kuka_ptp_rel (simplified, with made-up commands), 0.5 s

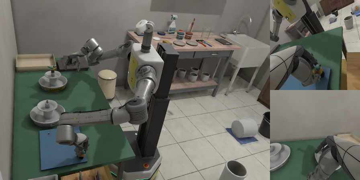R joints 46 36 -33 144 34 -112 102, 544 -97 221, 16 46 -87, 94 -33 0, 46, tips 12 8 134, 16 93 135, 7 47 80, -11 43 71. L joints 59 86 -72 86 130 -91 -119, 484 529 53, 0 0 -100, 60 80 0, 19, tips 16 -32 134, 25 -68 135, 6 -67 135, -11 -43 68. Torso joints 656. Base. Camera 522 1380 1008, -26 -81 -53, -97 21 15

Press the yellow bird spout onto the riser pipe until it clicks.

R: GRIP(45.8)
L: PTP_REL {A1 3.60, A2 0.72, A3 2.46, A4 2.65, A5 2.58, A6 -0.22, A7 9.55}
L: GRIP(3.9)
L: SET_thumb({thumb_x 0.1, thumb_y 0.1, thumb_z -0.1})
L: SET_ring({ring_x 0.0, ring_y -1.1, ring_z -4.9})
